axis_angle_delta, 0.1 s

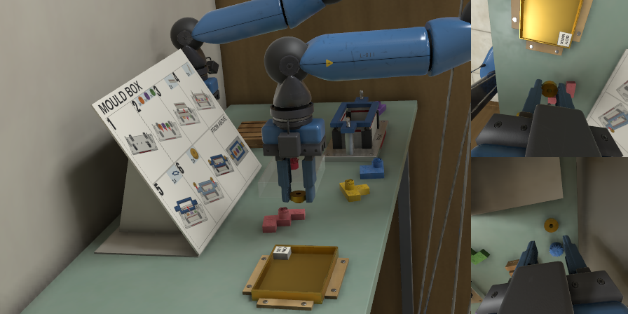R 529 -390 57, -1 0 -100, 87 -50 -1, 48. L 466 112 81, 0 0 -100, 86 -51 0, 29. Base. Camera 820 1270 565, -20 -92 -32, -96 25 -10

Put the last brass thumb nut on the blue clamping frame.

right position: 0.8 -0.1 -0.7; rotation: -0.11 -0.59 -0.80 0.6
left position: 0.0 0.0 0.1; gripper: 2.6
base: 0.0 0.0 0.0
